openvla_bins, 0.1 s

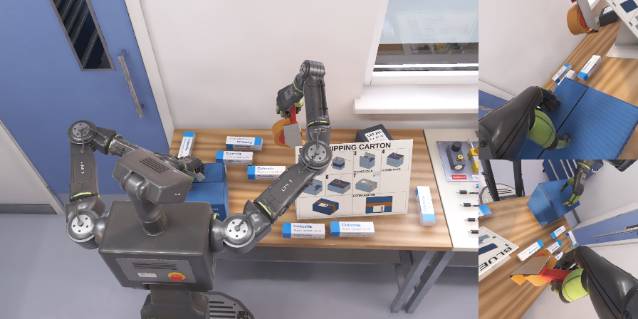R 193 -169 1602, 28 32 91, -93 34 16, 16, tips 16 34 123, 22 65 125, 4 65 124, -13 62 121, -28 64 109. L -156 72 1612, 8 61 79, -38 75 -54, 60, tips 15 -9 124, 22 -84 125, 4 -85 125, -12 -85 122, -28 -87 109. Base. Camera 2331, -7 -61 -79

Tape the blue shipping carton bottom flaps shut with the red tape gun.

116 124 119 128 122 138 5 128 128 128 128 128 128 128 128 128 128 128 128 128 128 128 128 128 128 128 128 128 151 128 128 128 128 128 128 128 128 128 128 128 128 128 128 128 128 128 128
